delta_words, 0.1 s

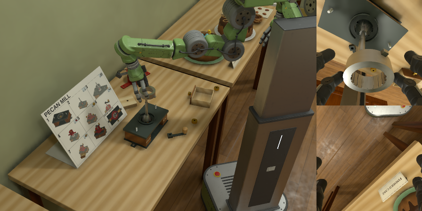R 661 995 1747, 0 100 0, -97 0 -23, 126, tips 18 -74 147, 18 74 147, -18 74 147, -18 -74 147. L -59 1019 1318, 28 96 3, -5 -1 100, 96, tips 18 56 147, 18 -56 147, -18 -43 148, -18 43 148. Base. Camera 2078, 1 64 77, 100 -1 0

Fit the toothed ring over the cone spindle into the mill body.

R right 0 tipaway 0 L left 5 down 35 near 16 ccw 1t500500500i500500500m500513499r500488499 B500500500
